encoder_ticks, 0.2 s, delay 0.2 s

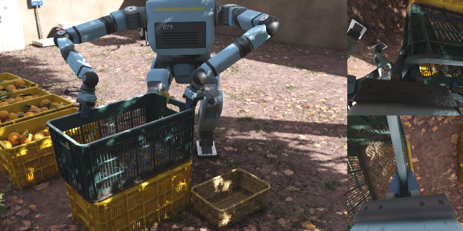R joints 69 59 -94 95 52 -66 -85, 626 -448 536, 32 -23 -92, -71 -70 -7, 15. L joints 89 23 -120 92 111 -50 101, 543 64 543, -21 -29 -93, 70 -71 6, 14. Torso joints 5. Camera 2185 125 1149, -93 -8 -37, -7 100 -3
2837,2714,982,3134,2643,1297,1084,15,3064,2308,683,3098,3309,1478,3194,14,5

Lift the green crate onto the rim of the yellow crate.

2829,2719,983,3137,2637,1314,1091,46,3065,2309,680,3104,3296,1491,3200,46,5
